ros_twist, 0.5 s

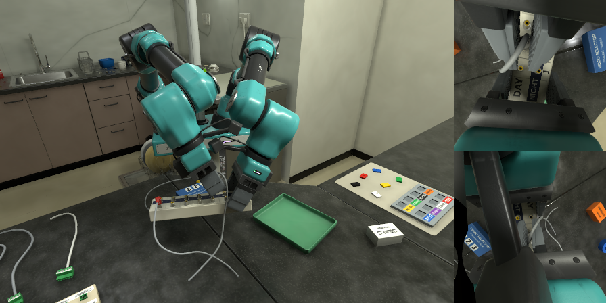R 819 -36 150, 17 42 -89, 98 3 20, 10. L 813 6 107, 15 -53 -83, -98 4 -20, 60. Camera 1305 -87 492, -87 15 -47, 18 98 -3

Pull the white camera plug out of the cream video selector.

right_twist: {linear: {x: -0.002, y: 0.001, z: 0.003}, angular: {x: -0.05, y: 0.00, z: 0.13}}
right_gripper: {position: 0.000}
left_twist: {linear: {x: 0.001, y: -0.001, z: 0.000}, angular: {x: 0.07, y: 0.00, z: 0.01}}
left_gripper: {position: 0.050}
